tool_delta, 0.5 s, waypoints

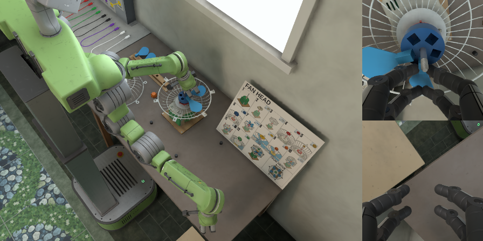R 96 1251 328, 0 100 1, -12 -1 99, 36, tips 19 -26 147, 18 26 146, -18 26 147, -18 -26 147. L 57 1165 903, 31 93 17, -36 -5 93, 7, tips 18 11 147, 18 -12 147, -18 -6 145, -18 6 145. Base. Camera 1350, 0 84 54, 100 0 0

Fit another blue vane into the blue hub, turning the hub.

R500500500500500500501t500500500i500500500m500500500r500501500 L506478496522497558493t500492497i503512496m500508496r500492496 B500500500
